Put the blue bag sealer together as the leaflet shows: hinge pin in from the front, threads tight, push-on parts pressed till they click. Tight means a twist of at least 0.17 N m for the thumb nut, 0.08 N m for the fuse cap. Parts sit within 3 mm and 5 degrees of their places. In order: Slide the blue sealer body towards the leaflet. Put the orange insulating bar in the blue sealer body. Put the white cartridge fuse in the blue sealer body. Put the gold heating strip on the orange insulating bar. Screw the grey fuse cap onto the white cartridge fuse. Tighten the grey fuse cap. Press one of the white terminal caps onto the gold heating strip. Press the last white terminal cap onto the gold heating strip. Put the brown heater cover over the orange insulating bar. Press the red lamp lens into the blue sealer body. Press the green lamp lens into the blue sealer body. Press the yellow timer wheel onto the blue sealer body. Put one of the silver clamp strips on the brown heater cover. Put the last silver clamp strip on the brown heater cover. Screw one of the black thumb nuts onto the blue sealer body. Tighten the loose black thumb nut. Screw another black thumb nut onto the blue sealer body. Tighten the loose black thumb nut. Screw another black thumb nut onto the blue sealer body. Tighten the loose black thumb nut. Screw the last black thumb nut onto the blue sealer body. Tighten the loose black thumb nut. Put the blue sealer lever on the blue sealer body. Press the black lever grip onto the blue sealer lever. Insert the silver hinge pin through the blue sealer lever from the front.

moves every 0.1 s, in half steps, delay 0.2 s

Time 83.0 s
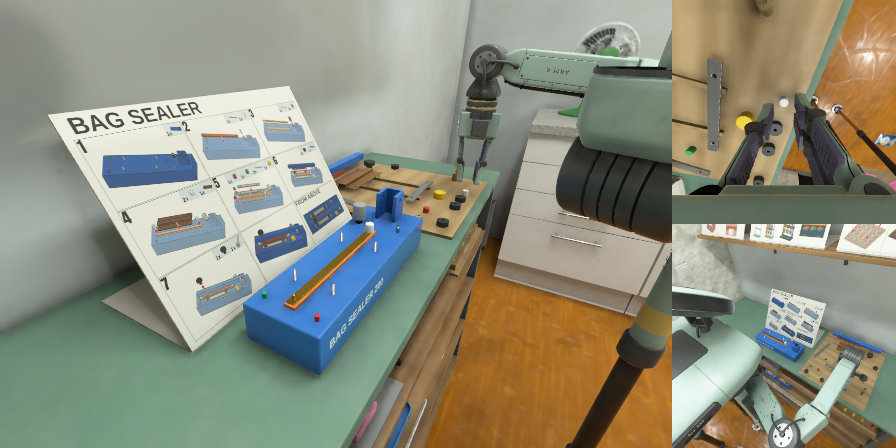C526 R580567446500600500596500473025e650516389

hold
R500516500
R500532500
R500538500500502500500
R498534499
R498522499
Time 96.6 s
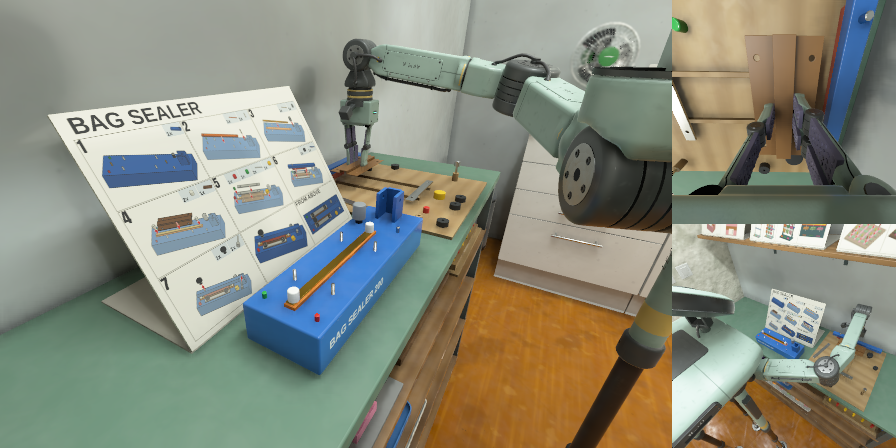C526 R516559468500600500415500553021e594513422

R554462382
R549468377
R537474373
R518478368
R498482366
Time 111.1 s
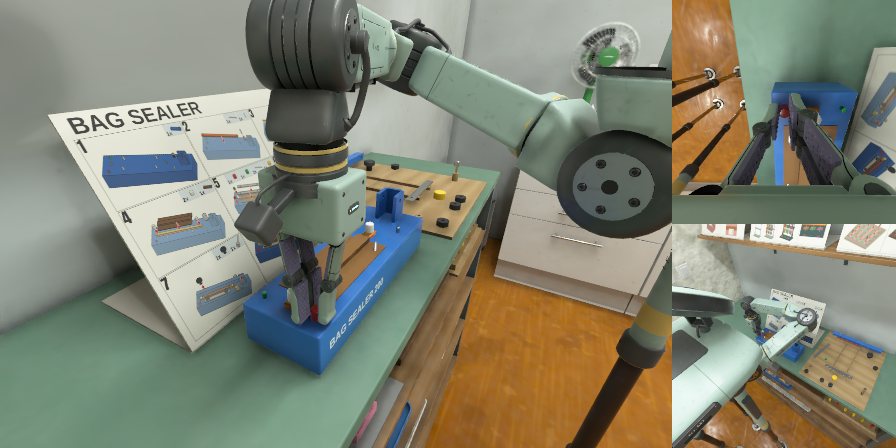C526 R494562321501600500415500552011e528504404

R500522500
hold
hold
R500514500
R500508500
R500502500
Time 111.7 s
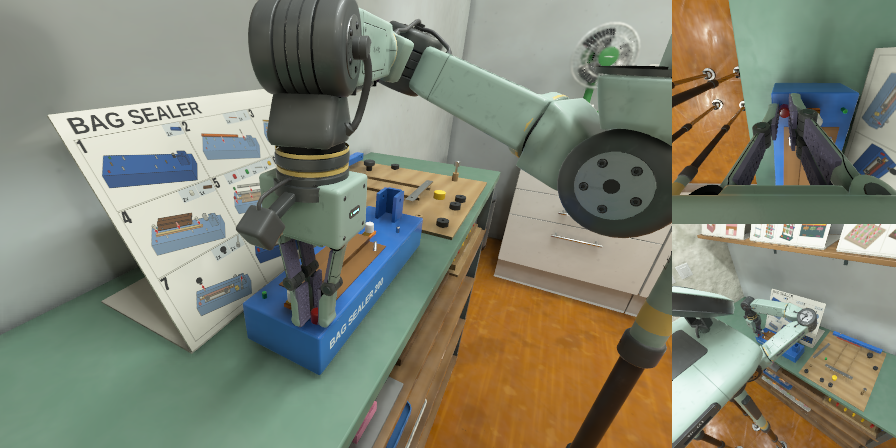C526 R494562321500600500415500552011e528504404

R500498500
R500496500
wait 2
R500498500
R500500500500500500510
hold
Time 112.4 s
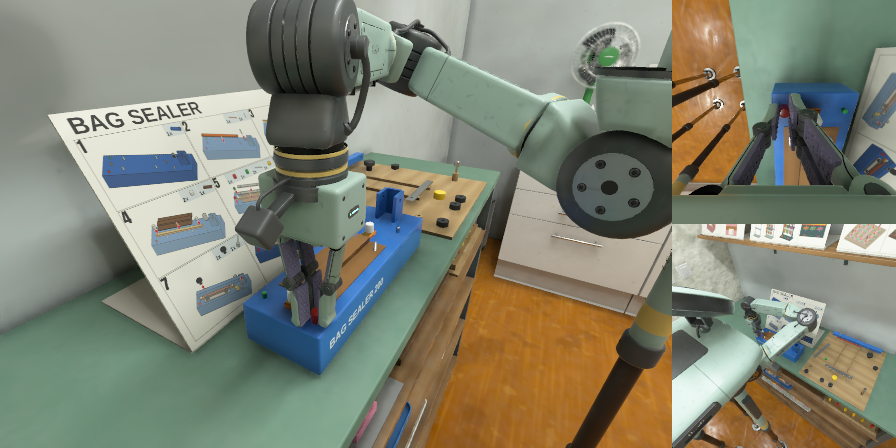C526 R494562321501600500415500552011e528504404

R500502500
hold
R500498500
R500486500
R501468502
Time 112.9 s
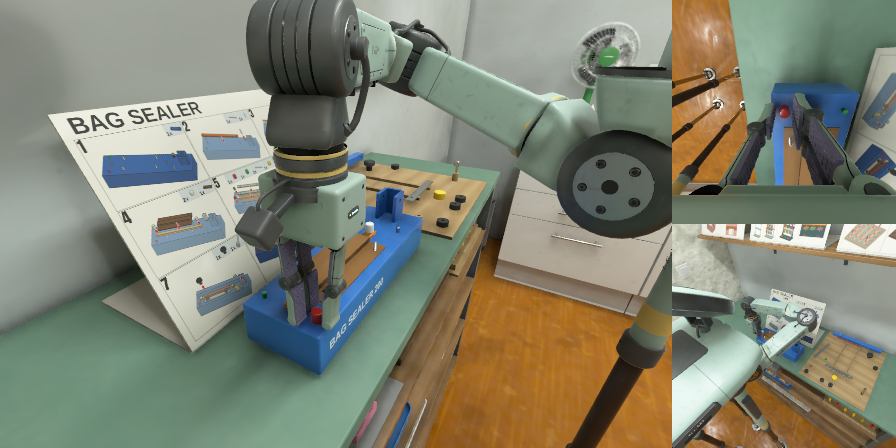C526 R494562321501600500415501552021e528504404

R504444514
R510426530500500500503
R520436564
R530460593
R539480615
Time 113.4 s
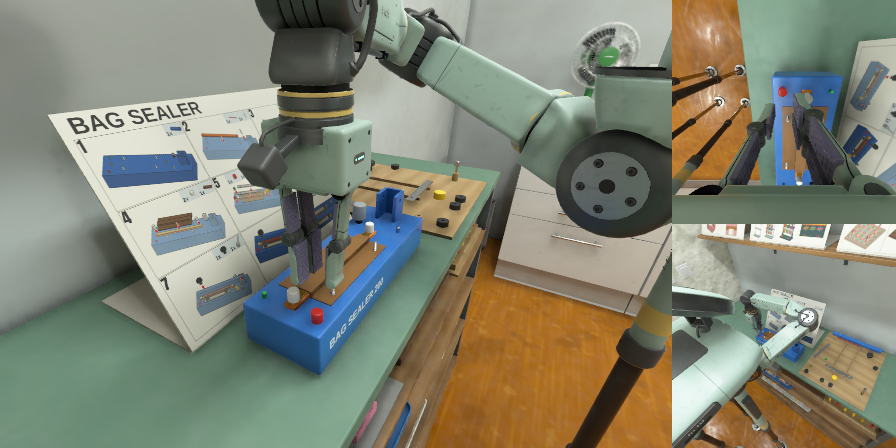C526 R496548328500600500415500552024e536500408

R541490621e629516552
R541494621e641502539
R541496621e641494523
R543498622e637502513
R541500621e628502502
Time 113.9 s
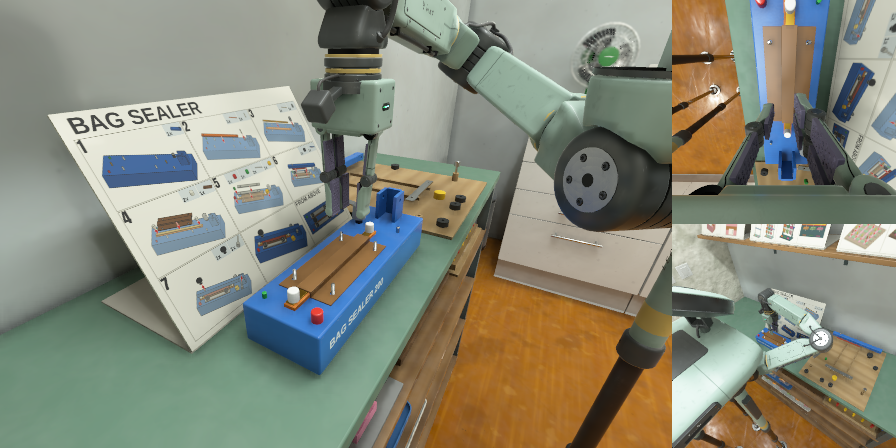C526 R506545359500600499415500552024e569504420

R542500624e628490488
R541502621e611496483
R542504624e602494476
R540508623e585502478
R541512621502500501500e569514482
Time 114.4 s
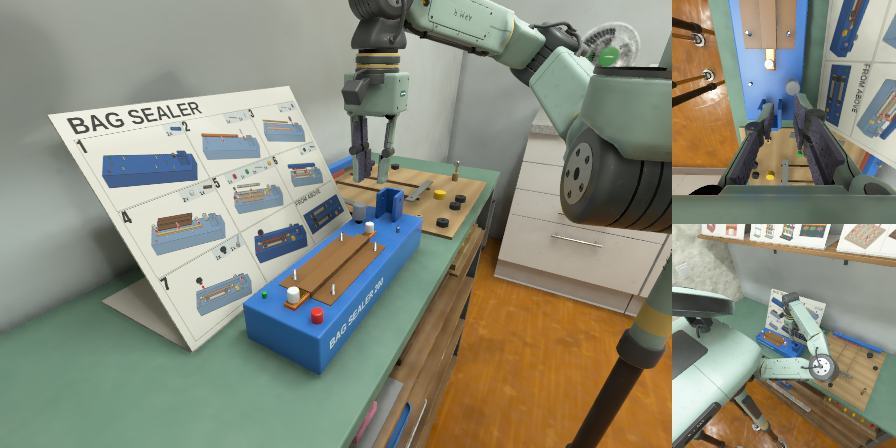C526 R517545391500600499415501552024e600504418

R539516621e560500477
R539520621e552500479
R537524612e534514489
R533540598
R525556575
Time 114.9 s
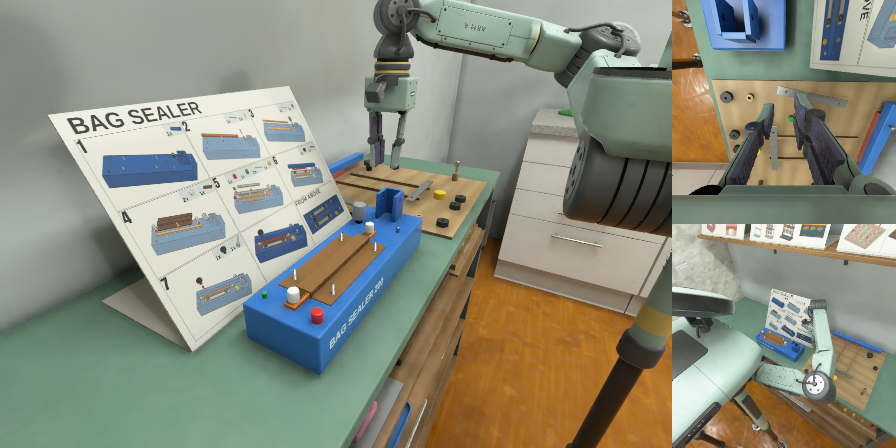C526 R527549422500600499415500552024e615506413

R512566545
R506568522
R500554506
R499542502
R498522499
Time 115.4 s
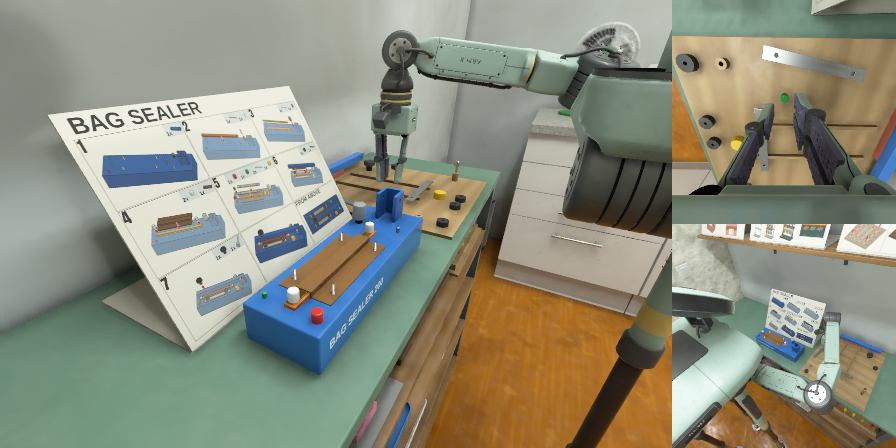C526 R531565433500600500415500552024e618515414

hold
hold
hold
hold
R501516502
R501530502
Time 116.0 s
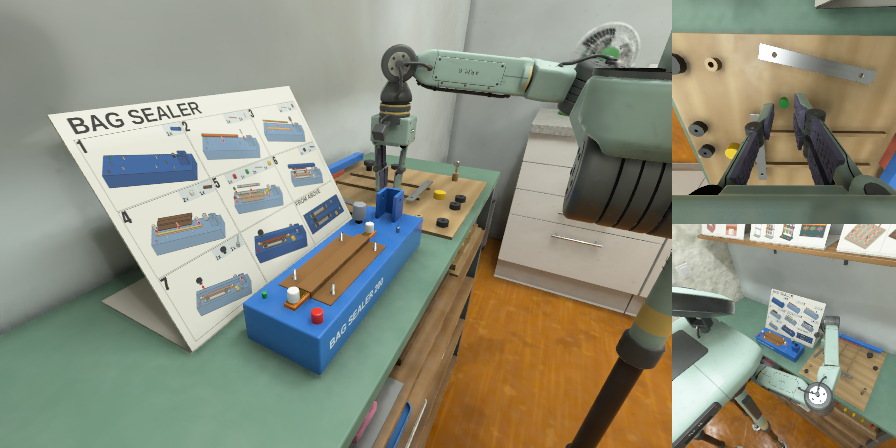C526 R531567433500600500415500552024e618516414

R501538502
R500534500499500502500
R500522500
hold
hold
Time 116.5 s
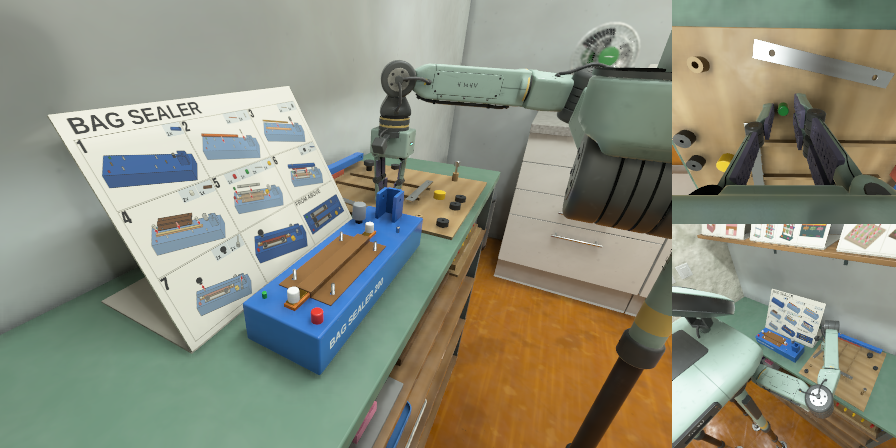C526 R531575434499600500415500552024e619521415

R500500500500500500475
hold
hold
hold
hold
hold
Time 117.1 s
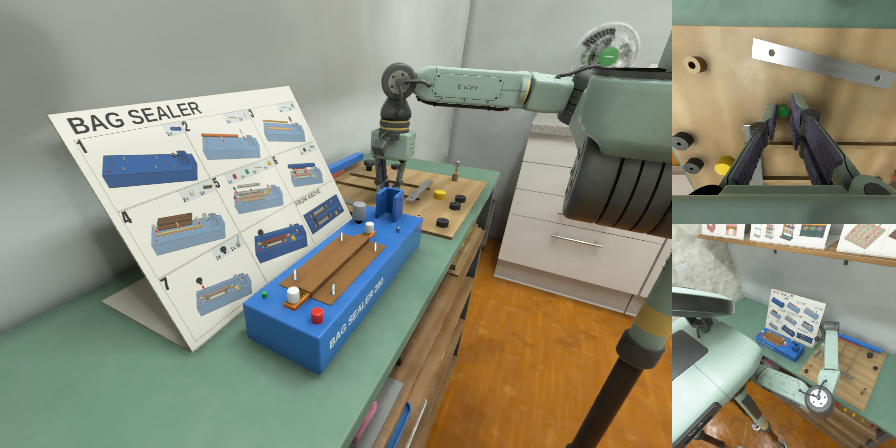C526 R531575434499600500415499552012e619521415

hold
hold
hold
hold
R500484500
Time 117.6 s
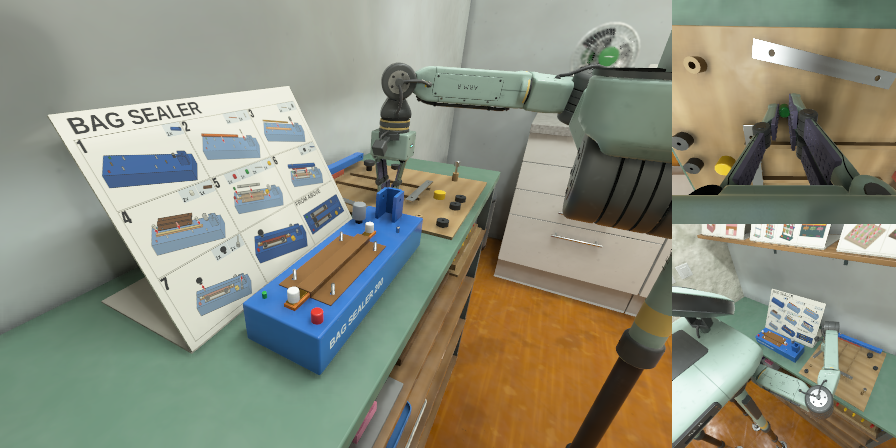C526 R531575434499600500415499552011e619521415

R500464500
R500436500
R499414498
R496402491501502498500
R489402478501504498500
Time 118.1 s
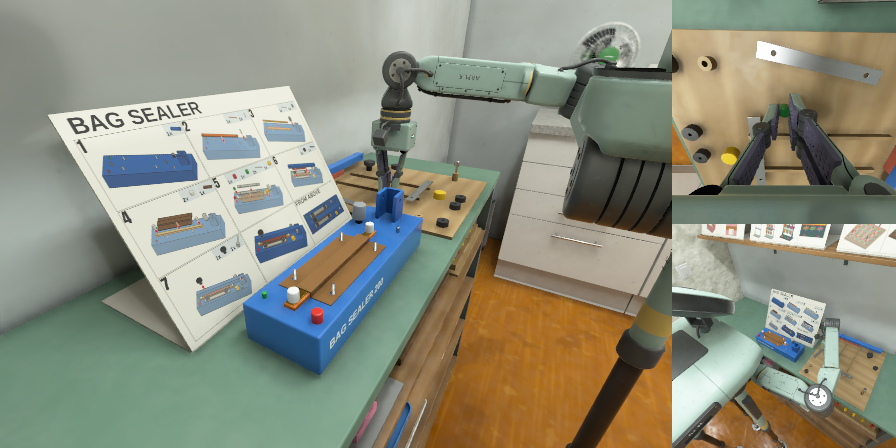C526 R531566434499600500415499552011e619514414

R471418448500510500500
R455446417498516499500
R443470393498520499500
R439484383498522499500
R439492383499524502500
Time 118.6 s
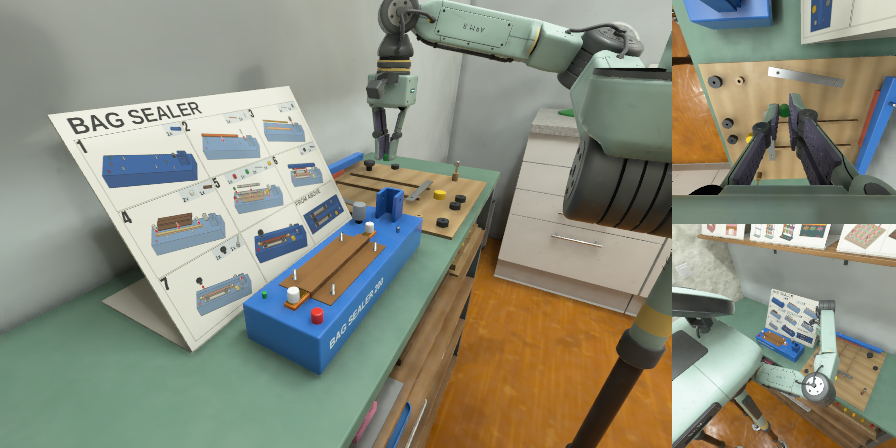C526 R524545420500600500420500560011e611501413

R438496381499524502500e428472511
R437498383498524501500e417484516
R438500381498524501500e402494518
R439500383498522499500e394496514
R439502383498522499500e381506510
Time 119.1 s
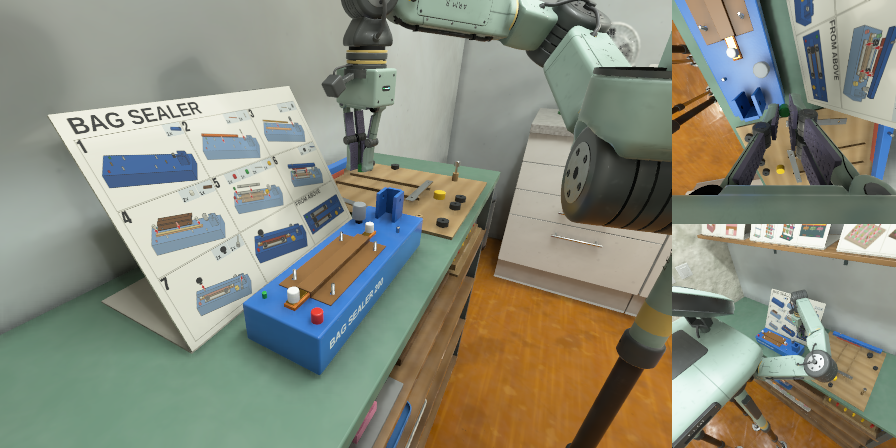C526 R508543389500600501434499575011e591494416

R437502383498524501500e375510503
R435504382499524502500e370506491
R437506383499522502500e361512478
R438508381499522502500e368504465
R438512385498524501500e371514458
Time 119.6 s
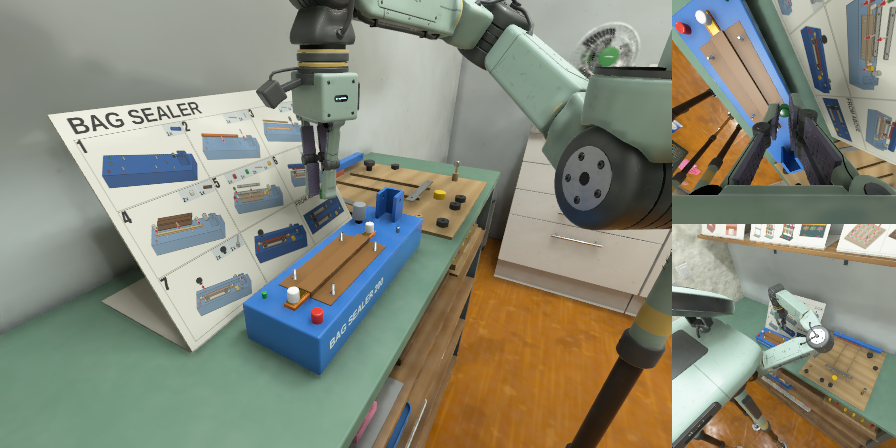C526 R492544359500600501451499587011e557495415

R443518391498522501500e381514450
R458540420499516502500e415518462
R474556453499510502500e452516478
R487554480
R495544495
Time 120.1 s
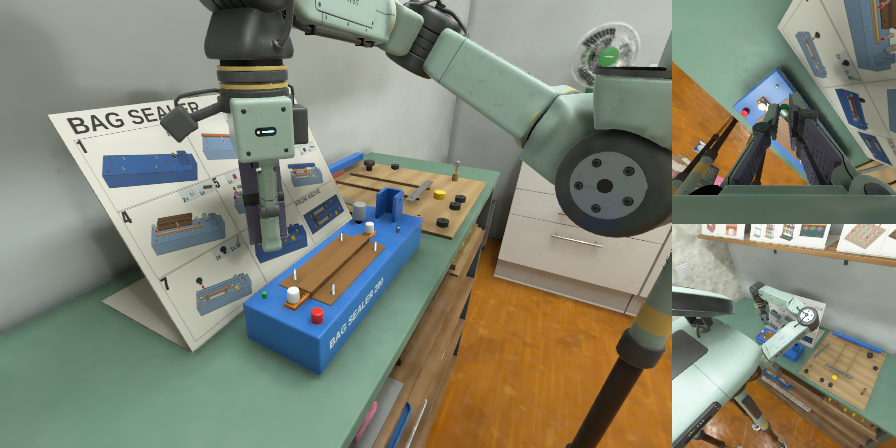C526 R479550332500600501467499595011e531498404

R500524500
R501508502
hold
hold
hold
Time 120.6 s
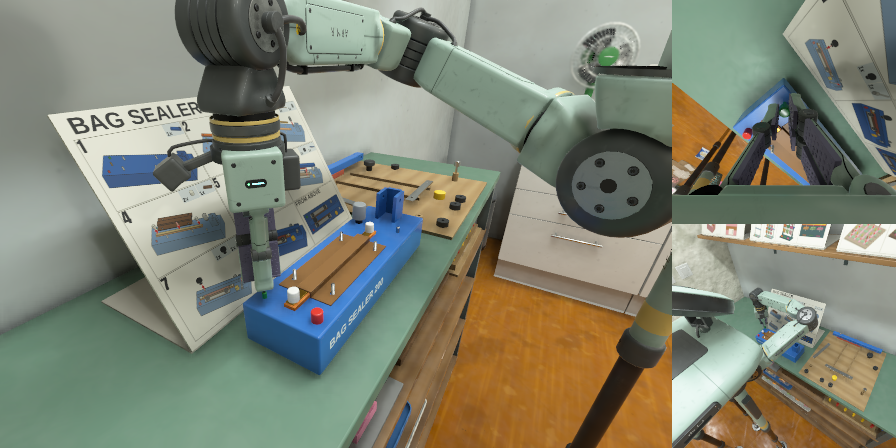C526 R478558331500600500469500595011e530500405

R500508500501500498500
R498514499
R498518499
R500514500
R502508501
hold
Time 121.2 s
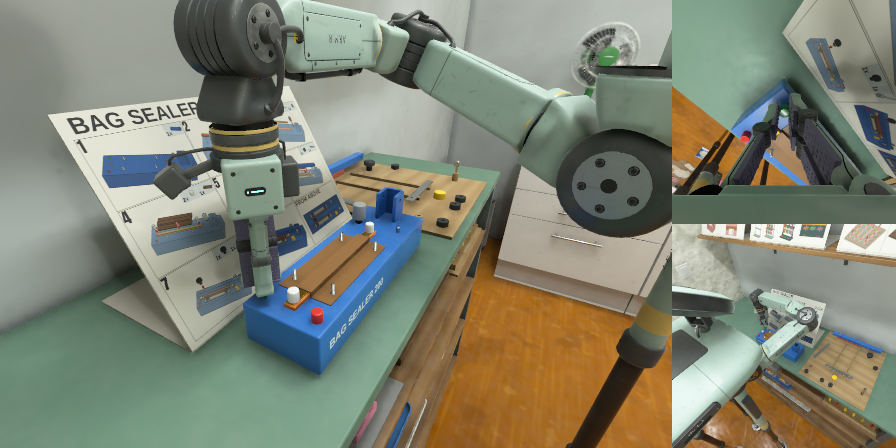C526 R478561331501600500469500595011e529502405

hold
hold
R498508499
R498514499
R500516500
R500520500
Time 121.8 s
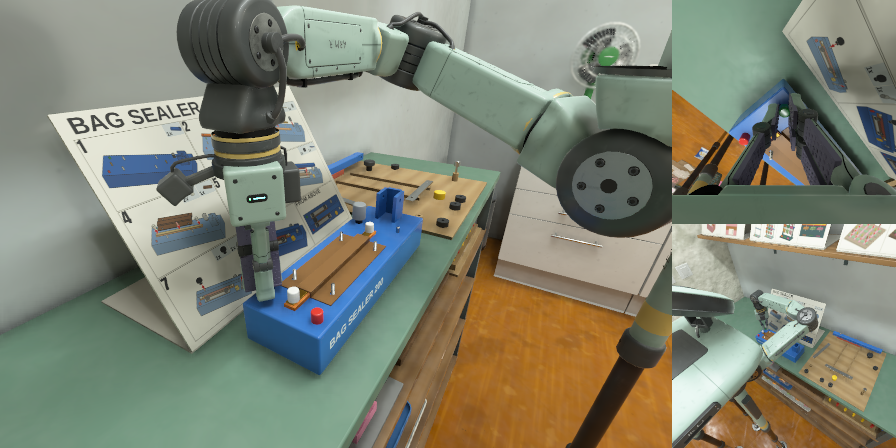C526 R478562331500600500469500595011e529502405

hold
hold
R500512500
R500506500
R500500500
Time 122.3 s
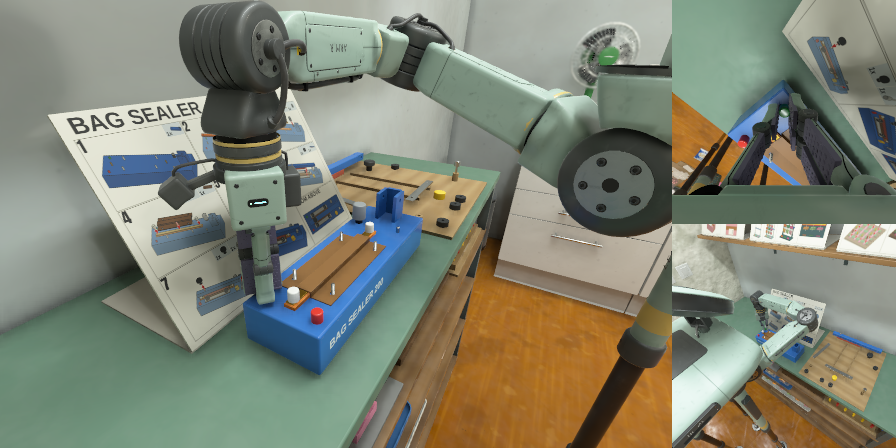C526 R478562331500600500469500595011e529502405

R500496500
R500494500
hold
hold
R500496500
R500500500500500500510
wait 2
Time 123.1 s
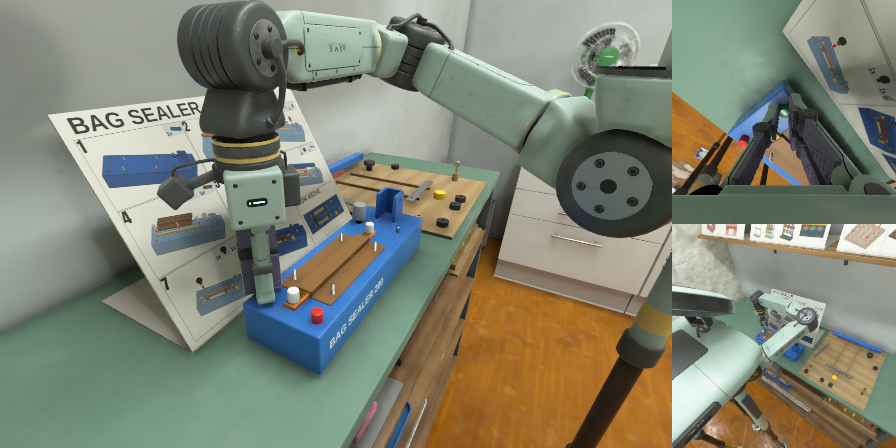C526 R478562331500600500469500595011e529502405

hold
R500498500
R500486500
R501470502
R509444511500502500500
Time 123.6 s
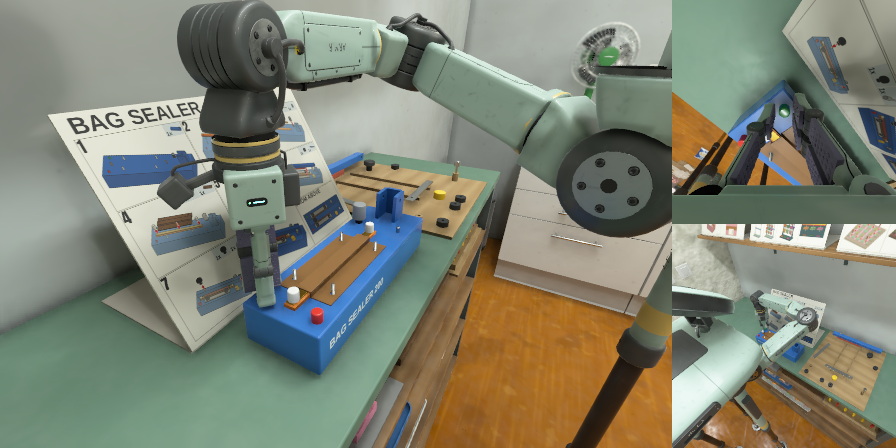C526 R478562331501600500469500595021e530502405

R520426524500504500517
R541436553500506500500
R563464580500510500500
R577488596501512498500
R582498600501514498500e622528553
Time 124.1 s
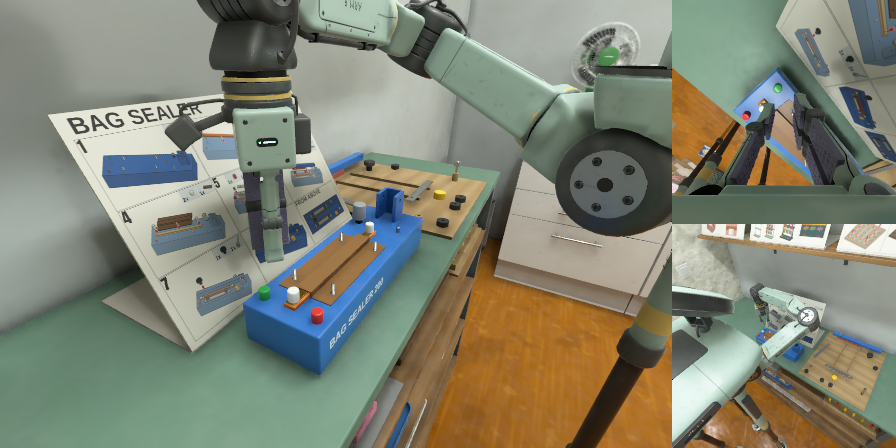C526 R484548339500600500472500596029e543497410

R581502597501514498500
R580502599501512498500
R582500600501512498500e636522517
R584500602501514498500e649506500
R582502600501514498500e645500484
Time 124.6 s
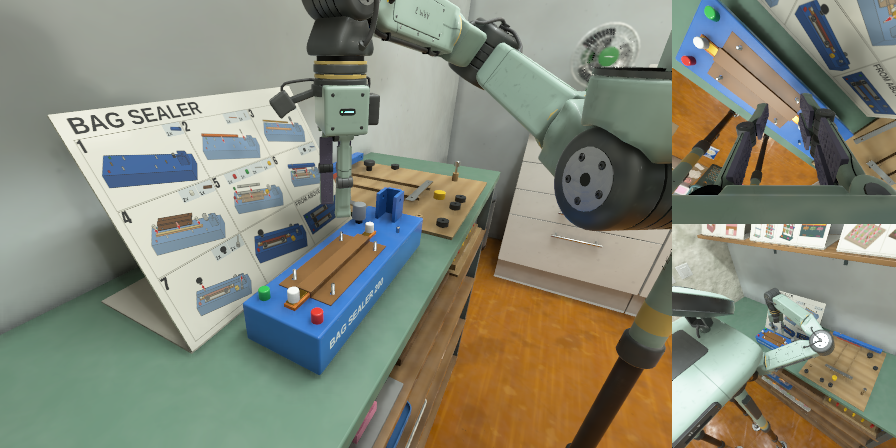C526 R505547365500600500483500599038e578504421

R582502600501512498500e643498471
R582502600501512498500e630508466
R580502599501514498500e619498454
R580506601501514498500e610500449
R579508603502514499500e600488441
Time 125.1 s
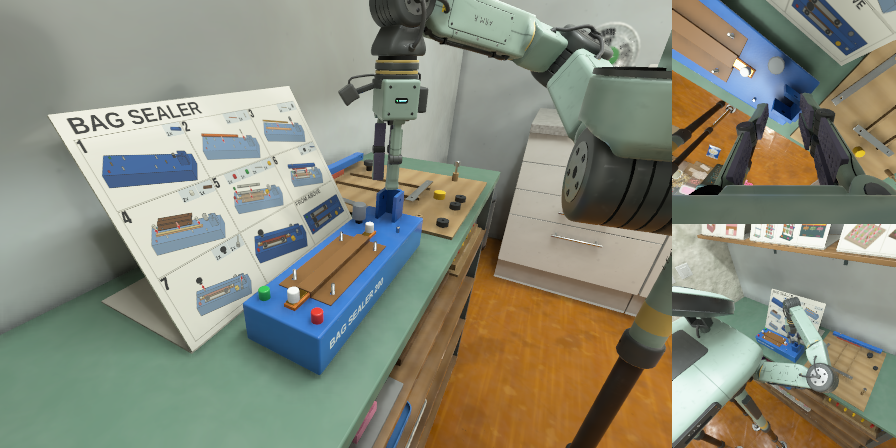C526 R526547391500600499495501600039e614505414

R576514600502512501500e579500447
R575518602502512501500e566516458
R575524602501514498500e553516465
R574528601501514498500e541498464
R572528601502512499500e533500470
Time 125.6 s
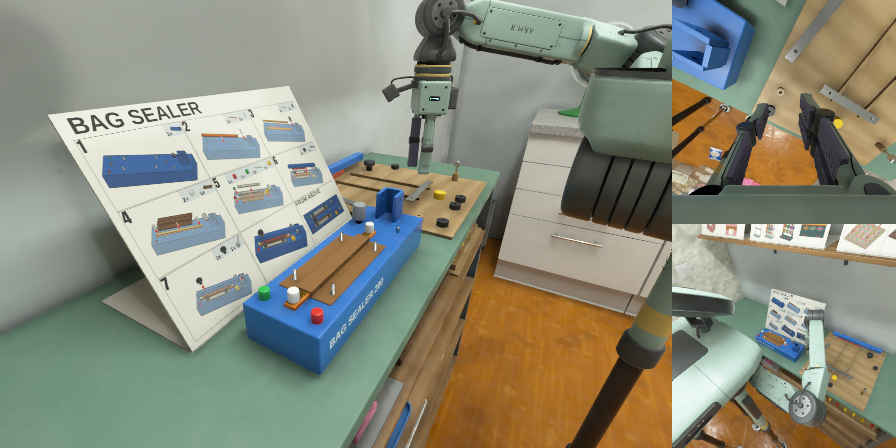C526 R546550418500600499507501600038e635507401

R567532595502512501500
R549548572502510501500
R529562543
R511556520502502499500
R502542507
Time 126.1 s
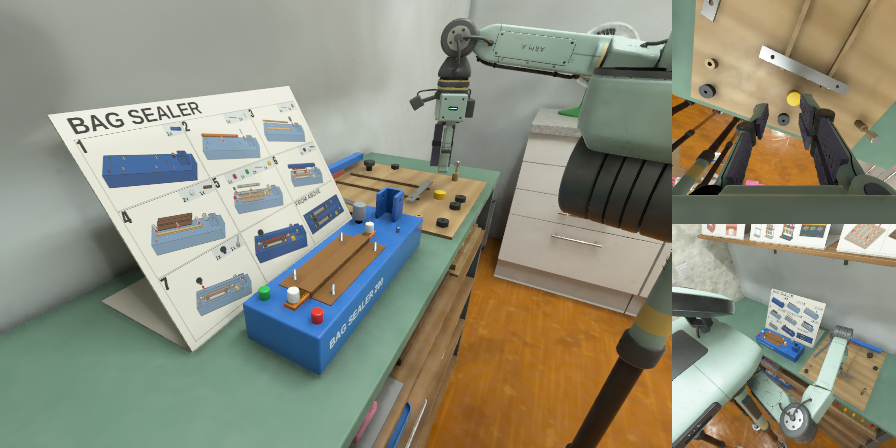C526 R562560440499600499517501598039e641512397

R498522499
hold
hold
hold
hold
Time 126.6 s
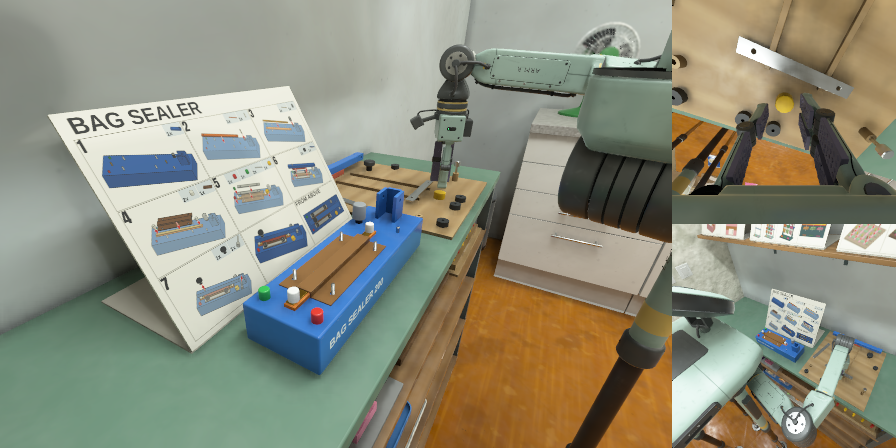C526 R563567442500600500518500598039e641515398

R502516501
R502530501
R502540501
R500534500
R500522500
hold
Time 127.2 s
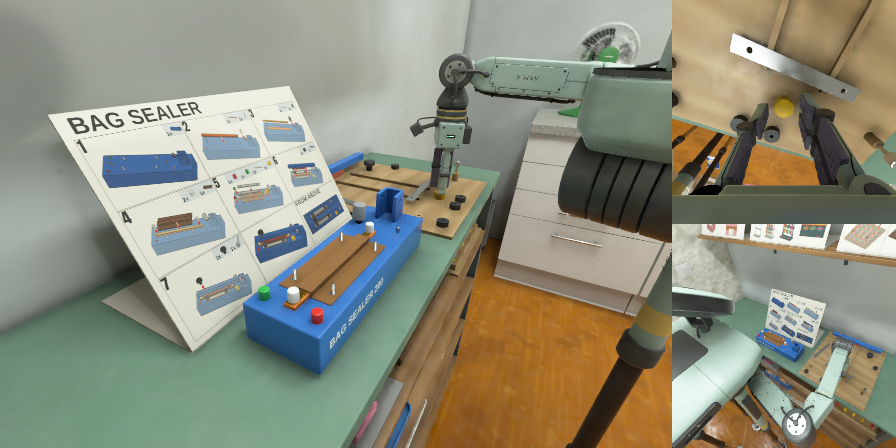C526 R563573442500600500518500598038e642518398

hold
R500498500500500500461
hold
R500500500
hold
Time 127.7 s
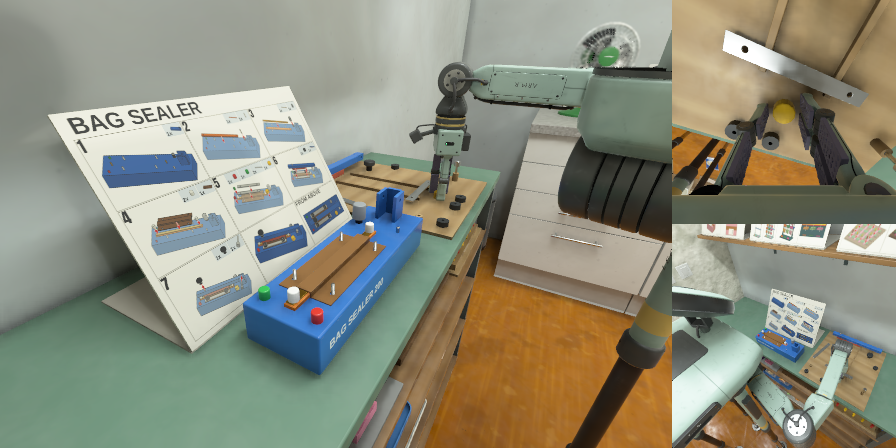C526 R563575442500600500518500598036e642518398

hold
hold
hold
hold
hold
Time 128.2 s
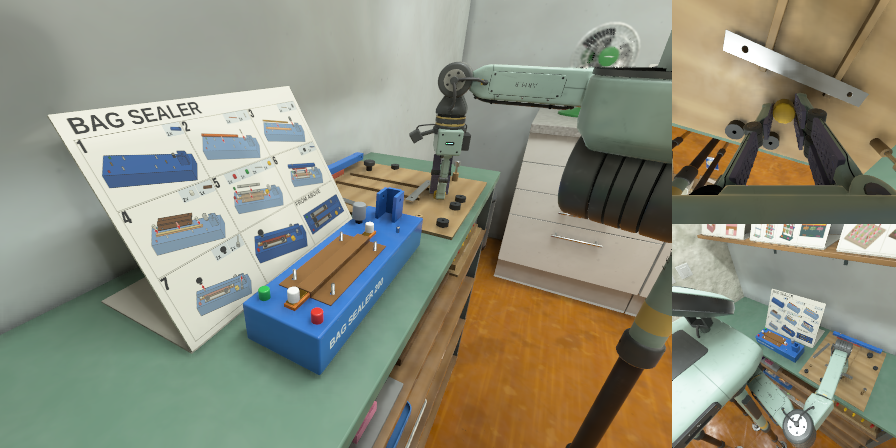C526 R563575442500600500518500598026e642518398

hold
R500486500
R500468500
R499438498500502500500
R494416490500508500500
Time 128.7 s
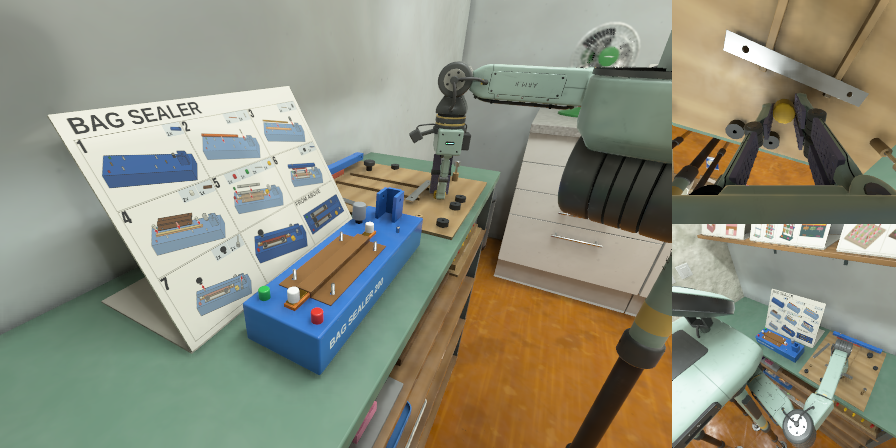C526 R563573442500600500518500598025e642517398

R478412469500524500500
R459422445500542500500
R441444421498558499500
R431462406498572499500
R425474396498578499500e464454511
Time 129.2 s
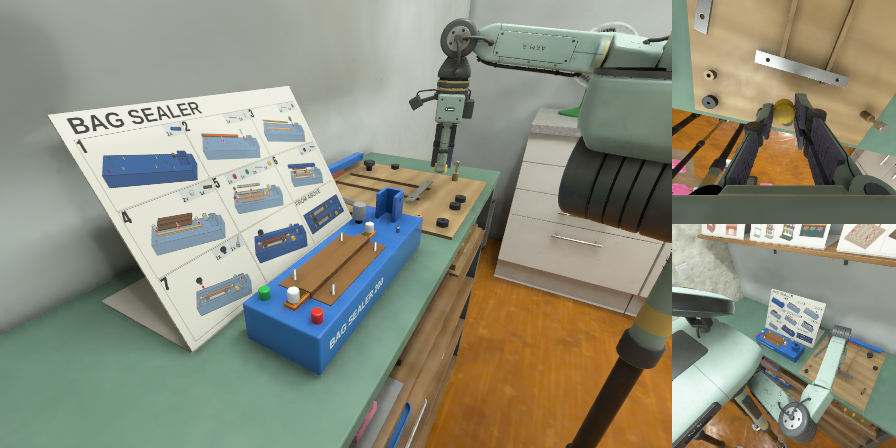C526 R557553434500600501539499592025e638503396

R426476394499580502500e460480524
R430480393498580501500e455492533
R435486391498580501500e449490536
R441492384498580501500e442492536
R446498381499578502500e435496538
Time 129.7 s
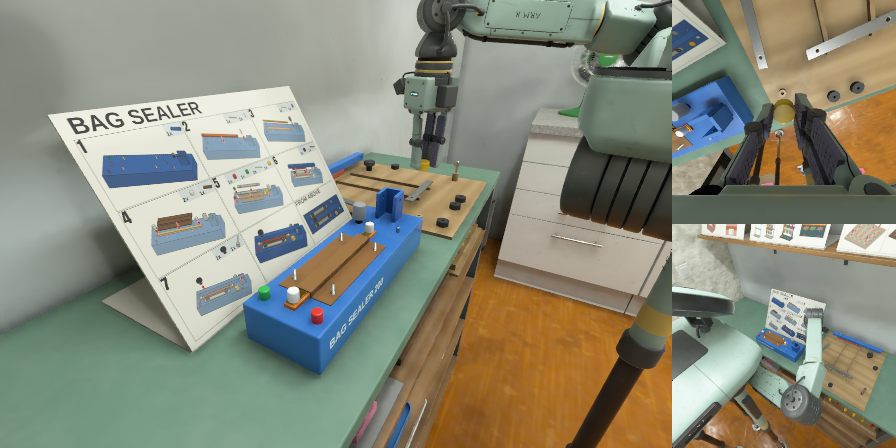C526 R539546407501600501589499545025e627495402

R450502380498578499500e422508549
R456508390498572499500e416506547
R469530419498554501500e431520541
R480550451498532501500e455524529
R490554476498516501500e476522518
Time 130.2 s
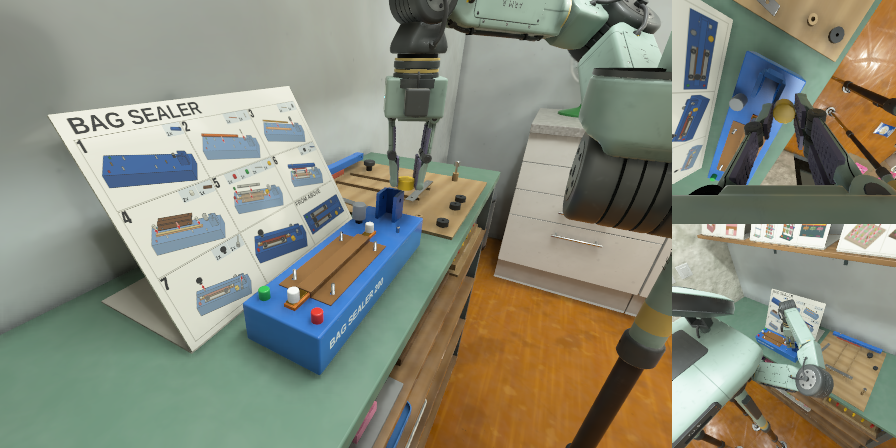C526 R526547378501600501598499480025e608495412

R496540493e493512509
R501520498e501510504
R500506500
R500500500
hold
